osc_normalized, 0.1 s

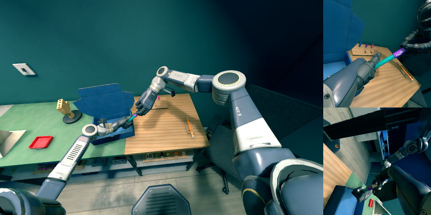R 498 81 1031, 3 68 -73, -98 15 10, 4, tips 13 37 124, 25 58 126, 6 54 125, -10 43 56, -22 42 51. L 482 122 906, -18 -86 -48, -98 18 6, 0, tips 64 -96 80, 23 -46 56, 6 -44 52, -12 -42 48, -29 -41 54. Base. Head -5 48. Camera 113 -6 1484, 66 -6 -74, -9 -100 0

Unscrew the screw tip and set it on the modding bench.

[0.000, 0.000, 0.000, 0.000, 0.000, 0.000, 1.00, 0.000, -0.019, 0.006, -0.001, 0.014, 0.006, 0.000, 0.000, 0.000, 0.000, 0.000, 0.000, 0.000, 0.000, 0.000, 0.000, 0.000, 0.000, 0.000, 0.000, 0.000, 1.00, 0.000, 0.000, 0.000, 0.000, 0.000, 0.000, 0.000, 0.000, 0.000, 0.000, 0.000, 0.000, 0.000, 0.000, 0.000, 0.000, 0.000, 0.000, 0.000, 0.000]
